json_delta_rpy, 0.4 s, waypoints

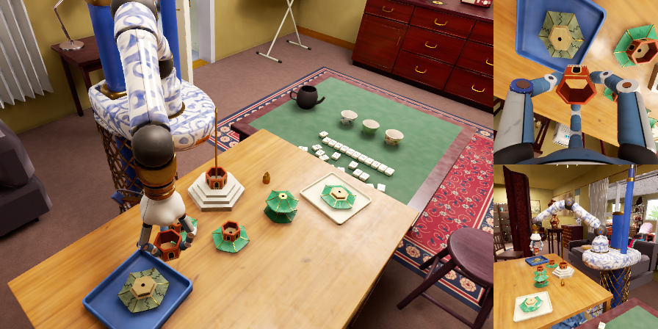R 526 -328 151, 6 -5 -100, -8 100 -5, 49, tips 0 -31 146, 28 17 147, -29 17 147. Base. Camera 930 -558 757, -49 59 -64, 73 68 5

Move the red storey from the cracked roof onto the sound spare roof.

{"arm": {"position": {"x": 42.7, "y": 146.9, "z": 16.1}, "rotation": {"roll": -0.2, "pitch": 0.3, "yaw": 10.6}, "grip": 0.24, "thumb": {"thumb_x": 0.0, "thumb_y": 13.5, "thumb_z": -4.4}, "index": {"index_x": -17.1, "index_y": -9.8, "index_z": -6.6}, "middle": {"middle_x": 17.4, "middle_y": -10.5, "middle_z": -6.5}}}
